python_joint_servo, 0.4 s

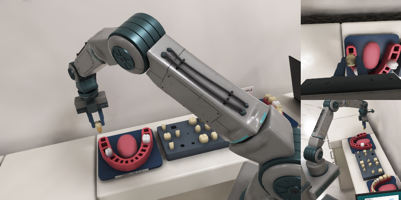R joints -10 49 -22 73 19 61 26, 685 -28 132, 0 -1 -100, -64 -77 0, 25. Torso joints 531. Base. Camera 78 379 627, 54 -66 -52, -81 -58 -11
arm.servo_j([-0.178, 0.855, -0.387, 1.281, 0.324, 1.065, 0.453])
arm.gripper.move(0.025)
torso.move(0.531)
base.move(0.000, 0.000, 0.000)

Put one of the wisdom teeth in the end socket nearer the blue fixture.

arm.servo_j([-0.172, 0.869, -0.381, 1.284, 0.327, 1.047, 0.446])
arm.gripper.move(0.000)
